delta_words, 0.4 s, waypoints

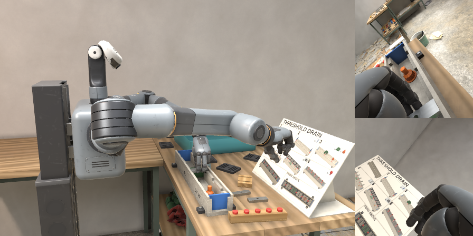R 320 309 878, 38 87 32, 67 -50 55, 19, tips 17 29 124, 25 65 125, 6 64 124, -13 40 67. L 94 487 1205, -2 100 1, -25 -2 97, 17, tips 17 -28 124, 25 -61 125, 6 -62 124, -14 -43 56. Base. Camera 565, 0 21 98, 100 0 0

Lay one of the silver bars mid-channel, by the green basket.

R right 0 ccw 1 open 1t500500500i500499500m500499500r500500500 L down 10 near 1 tipaway 0 close 15t502484496i499510497m500507497r500501500 B500500500
